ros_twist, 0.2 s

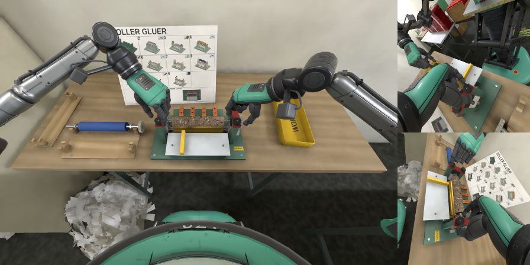R 415 -122 934, 1 1 -100, 53 85 1, 21, tips 15 22 124, 15 72 125, 6 44 74, -10 40 66, -21 39 59. L 416 131 936, 0 0 -100, 53 85 0, 21, tips 15 -21 125, 15 -72 125, 6 -43 74, -10 -40 66, -22 -39 60. Base. Head 0 50. Camera 122 0 1299, 55 0 -83, 0 -100 0

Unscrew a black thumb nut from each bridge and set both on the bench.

right_twist: {linear: {x: 0.001, y: 0.001, z: -0.022}, angular: {x: 0.00, y: 0.00, z: 0.00}}
right_gripper: {position: 0.021}
right_thumb: {thumb_x: 0.000, thumb_y: 0.000, thumb_z: 0.000}
right_index: {index_x: 0.000, index_y: 0.000, index_z: 0.000}
right_middle: {middle_x: 0.000, middle_y: 0.000, middle_z: 0.000}
right_ring: {ring_x: 0.000, ring_y: 0.000, ring_z: 0.000}
right_little: {little_x: 0.000, little_y: 0.000, little_z: 0.000}
left_twist: {linear: {x: 0.002, y: 0.000, z: -0.023}, angular: {x: 0.00, y: 0.00, z: 0.00}}
left_gripper: {position: 0.021}
left_thumb: {thumb_x: 0.000, thumb_y: 0.000, thumb_z: 0.000}
left_index: {index_x: 0.000, index_y: 0.000, index_z: 0.000}
left_middle: {middle_x: 0.000, middle_y: 0.000, middle_z: 0.000}
left_ring: {ring_x: 0.000, ring_y: 0.000, ring_z: 0.000}
left_little: {little_x: 0.000, little_y: 0.000, little_z: 0.000}
cmd_vel: {linear: {x: 0.000, y: 0.000}, angular: {z: 0.00}}
head: {pan: 0.00, tilt: 0.00}
